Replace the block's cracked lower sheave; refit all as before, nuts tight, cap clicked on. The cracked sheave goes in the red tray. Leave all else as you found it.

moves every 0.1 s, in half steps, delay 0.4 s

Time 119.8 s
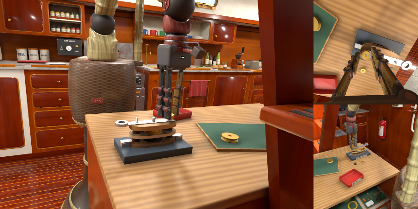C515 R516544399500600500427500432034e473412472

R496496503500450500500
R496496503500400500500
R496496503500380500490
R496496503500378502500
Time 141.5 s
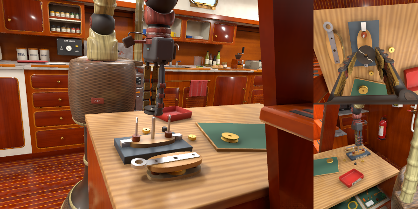C515 R504538395500600500463500593052e466409472

R527522609502536500500
R526532607502536498500
R526540605502534498500
R526540605502534500500
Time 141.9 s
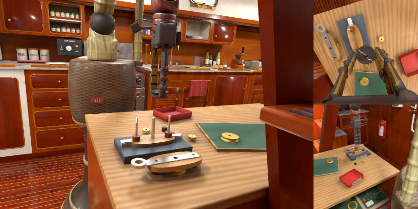C515 R509531409500600499482501598052e466399481

R526540605502534500500
R526542603500536500500
R524542604500536498500
R524540606502534498500
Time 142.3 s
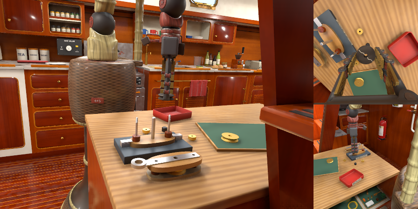C515 R515538432500600499509501600052e469395491

R526536605502534498500
R525530600502532498500
R519518580502526500500
R512508557502516500500
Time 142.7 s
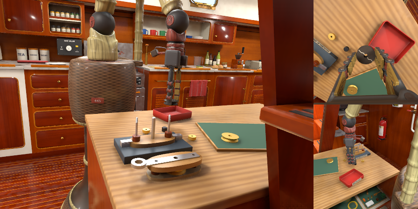C515 R521548454500600499534501594052e475396499

R506500527502508498500
hold
R498496500
hold
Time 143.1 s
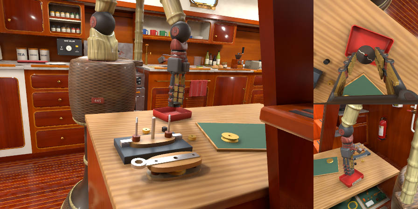C515 R526554473499600499553501585052e481397507

hold
hold
R498514502
R498534500
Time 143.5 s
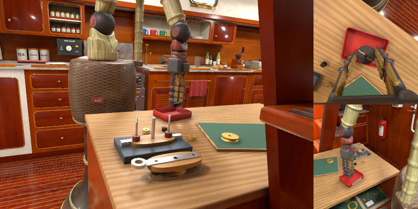C515 R526555475500600500555500583052e481397508

R496546501
R496544503
R496532503
R498518502500498500514
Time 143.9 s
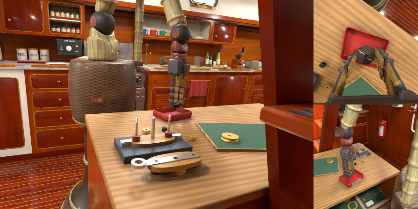C515 R526557475500600500555500583052e482397508

hold
R496500503500500500500
hold
hold
